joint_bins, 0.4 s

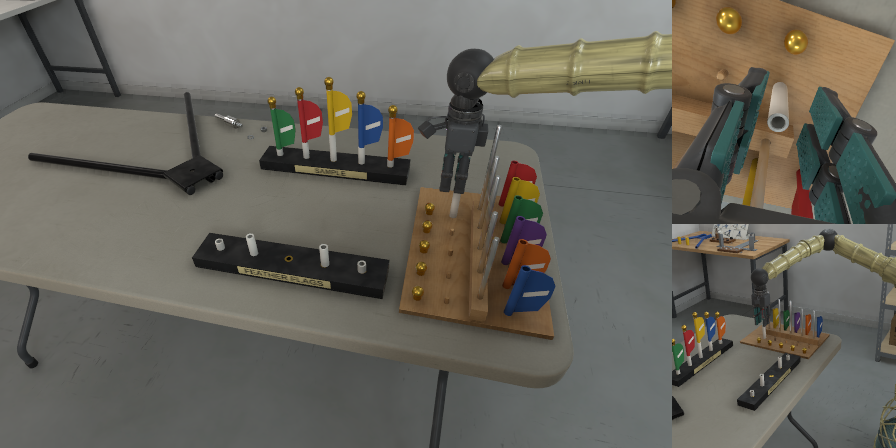R joints 120 53 52 92 107 76 -18, 792 -410 856, 0 0 -100, 75 -66 0, 34. Torso joints 496. Camera 235 129 1394, 68 -31 -66, -45 -89 -5

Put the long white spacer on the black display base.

127 128 128 128 127 126 128 78 128
